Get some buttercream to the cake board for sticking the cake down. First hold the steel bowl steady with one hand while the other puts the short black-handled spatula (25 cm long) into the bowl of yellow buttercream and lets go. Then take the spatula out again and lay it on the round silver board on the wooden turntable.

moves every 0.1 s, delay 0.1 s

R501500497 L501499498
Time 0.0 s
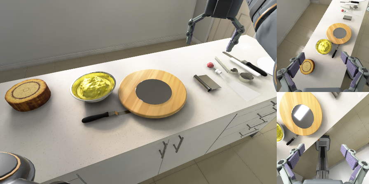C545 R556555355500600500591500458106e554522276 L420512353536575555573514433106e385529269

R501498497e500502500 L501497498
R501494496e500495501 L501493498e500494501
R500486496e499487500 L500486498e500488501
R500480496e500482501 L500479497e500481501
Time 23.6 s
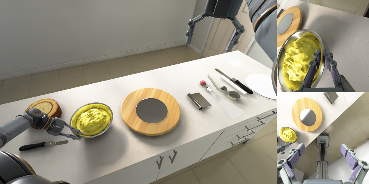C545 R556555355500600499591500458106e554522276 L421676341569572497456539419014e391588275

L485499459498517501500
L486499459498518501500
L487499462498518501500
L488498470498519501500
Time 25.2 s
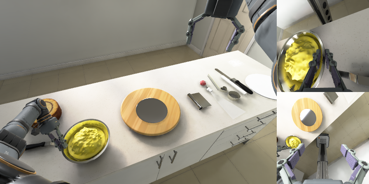C545 R556555355500600499591500458106e554522276 L407676330546572448411538473014e407599291

hold
hold
L508500498
L515501498500501501500
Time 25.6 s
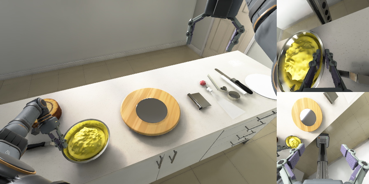C545 R556555355500600499591500458106e554522277 L407676331546572448411538474014e407599291

L527501497501503501500
L534501497501503501500
L540502496501504501500
L541502496501503500500
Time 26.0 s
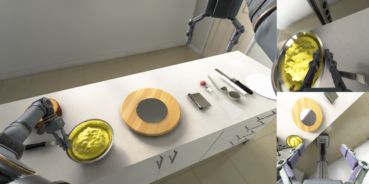C545 R557555355500600499591500458106e555522277 L416676330543573447410537477014e407601287

L540502496501503500500
L538502496501503500500
L536502496501503500500
L535502496
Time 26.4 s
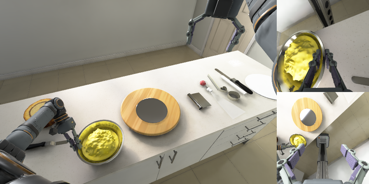C545 R557555355500600499591500458106e554522277 L428676330541573445409537481014e408604285

L534502496501502500500
L534502495
L533502495500502500500
L533502495
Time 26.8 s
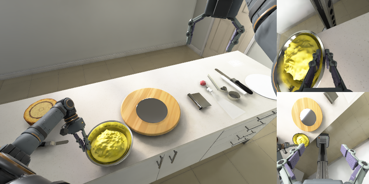C545 R557555355500600499591500458106e554522277 L440676329540573445409537483014e411608283

L533502495
L532502495501501501500
L527502496
L521501497
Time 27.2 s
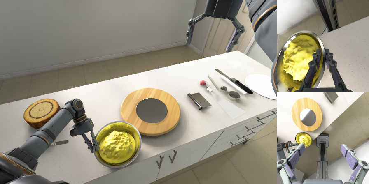C545 R556555355500600499591500458106e554522277 L450676327539573444408537484014e416612282

L514501497
hold
hold
hold
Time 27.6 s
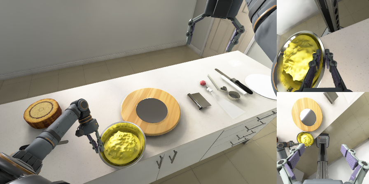C545 R556555355500600499591500458106e554522277 L454676327539573444408537485014e417613282

R501500496 L504502498501501500500
R498504497500497503500
R491511500500492507500
R483519503500486513500
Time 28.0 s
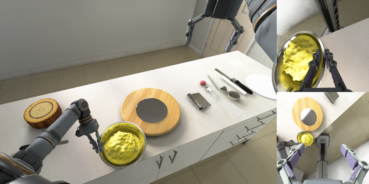C545 R555557355497600499592503462106e555523277 L454676327539573444408537485014e417613282

R474526505500480518500
R466532505502475524500
R458535503504471530500e507538512
R453534500507467536500e508545510
